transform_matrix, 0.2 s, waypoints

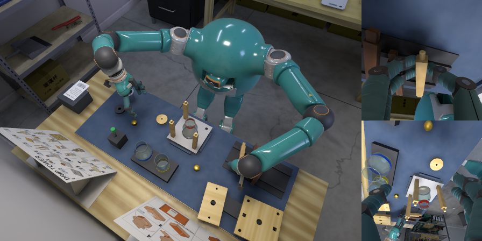R 490 -247 233, -6 25 -97, -97 -23 0, 100, tips 0 -59 145, 12 58 147, -12 58 147. L 530 215 48, -34 -3 -94, 7 -100 0, 11, tips 0 14 144, 12 -14 146, -12 -15 146. Base. Camera 913 129 943, -48 -22 -85, -37 93 -3
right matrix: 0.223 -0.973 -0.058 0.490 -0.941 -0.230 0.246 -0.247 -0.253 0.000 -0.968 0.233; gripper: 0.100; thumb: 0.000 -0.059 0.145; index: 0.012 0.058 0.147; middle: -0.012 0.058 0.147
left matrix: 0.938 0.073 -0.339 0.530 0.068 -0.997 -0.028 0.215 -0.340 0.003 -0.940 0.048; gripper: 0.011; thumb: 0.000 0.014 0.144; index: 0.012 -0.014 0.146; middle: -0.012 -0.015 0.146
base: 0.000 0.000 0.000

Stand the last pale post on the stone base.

right matrix: 0.223 -0.973 -0.058 0.490 -0.941 -0.230 0.246 -0.247 -0.253 -0.001 -0.968 0.232
left matrix: 0.935 -0.090 -0.342 0.520 -0.150 -0.977 -0.154 0.202 -0.320 0.196 -0.927 0.094; gripper: 0.000; thumb: 0.000 -0.014 0.128; index: 0.012 0.010 0.134; middle: -0.012 0.010 0.135
